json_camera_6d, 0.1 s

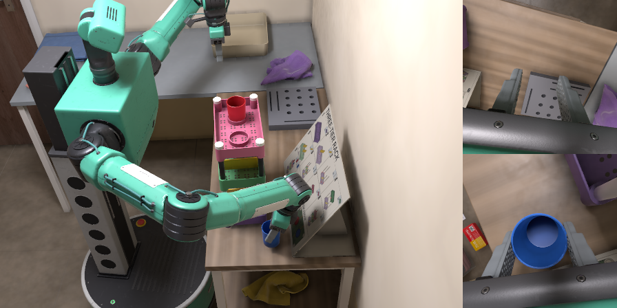R 122 237 1531, -27 66 70, 21 -67 72, 56. L -41 -349 1737, 8 74 67, -5 -67 74, 42. Base. Camera 1269, -7 -74 -67
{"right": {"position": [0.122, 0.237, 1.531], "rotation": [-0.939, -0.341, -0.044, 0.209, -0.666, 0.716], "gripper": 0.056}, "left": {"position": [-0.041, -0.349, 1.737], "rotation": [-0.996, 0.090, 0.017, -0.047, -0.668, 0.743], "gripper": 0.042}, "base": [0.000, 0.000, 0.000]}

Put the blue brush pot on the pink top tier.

{"right": {"position": [0.121, 0.217, 1.512], "rotation": [-0.939, -0.341, -0.043, 0.209, -0.667, 0.715], "gripper": 0.046}, "left": {"position": [-0.041, -0.349, 1.737], "rotation": [-0.996, 0.090, 0.017, -0.047, -0.668, 0.743], "gripper": 0.042}, "base": [0.000, 0.000, 0.000]}
